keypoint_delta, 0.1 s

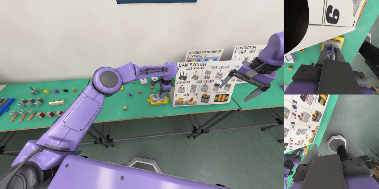R 425 328 289, 0 100 0, 65 0 -76, 94. L 144 518 429, 0 100 0, 10 0 -100, 29. Base. Camera 586, 0 77 63, 100 0 0

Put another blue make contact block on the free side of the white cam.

R500500500 L499505500498500529503500472
